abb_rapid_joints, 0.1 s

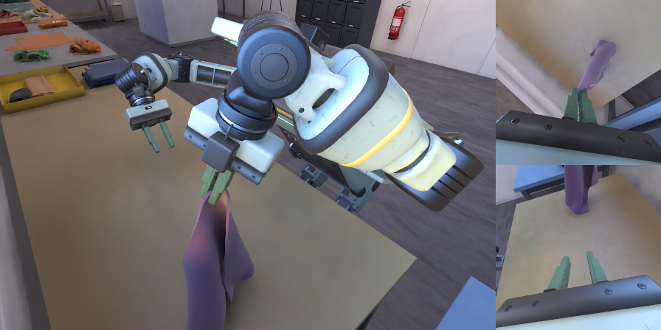R joints 136 51 -86 96 -48 67 -47, 547 -141 190, 1 74 -67, 100 -1 1, 32. L joints 155 35 -80 64 -75 103 -116, 613 247 346, 27 -24 -93, -42 84 -34, 5. Torso joints 277. Base. Camera 750 516 626, -48 -63 -61, -80 60 0
T_ROB_R: MoveAbsJ [136.5,50.6,-85.9,95.5,-48.2,66.9,-46.7], vmax, fine, tool0;
T_ROB_R: g_MoveTo 31.7;
T_ROB_L: MoveAbsJ [155.1,34.7,-80.4,63.8,-75.1,103.0,-116.3], vmax, fine, tool0;
T_ROB_L: g_MoveTo 4.8;
Set_torso [276.9];
Set_base [0.0,0.0,0.0];

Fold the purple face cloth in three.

T_ROB_L: g_MoveTo 2.7;
Set_base [0.0,-0.1,0.0];
